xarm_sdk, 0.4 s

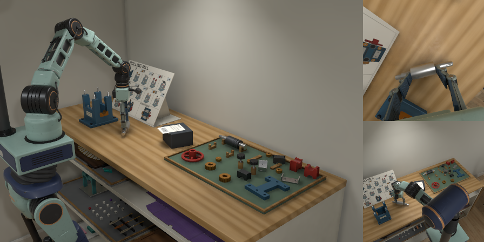R 535 244 54, 0 0 -100, -64 -77 0, 74. Base. Camera -514 -1502 830, 59 72 -36, 77 -63 -1
arm.set_servo_cartesian([535.3, 243.6, 54.2, -179.9, -0.1, -39.5])
arm.set_gripper_position(459)
base.move(0.0, 0.0, 0.0)

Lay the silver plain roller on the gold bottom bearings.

arm.set_servo_cartesian([535.3, 243.3, 94.9, -180.0, -0.1, -39.5])
arm.set_gripper_position(392)
base.move(0.0, 0.1, 0.0)
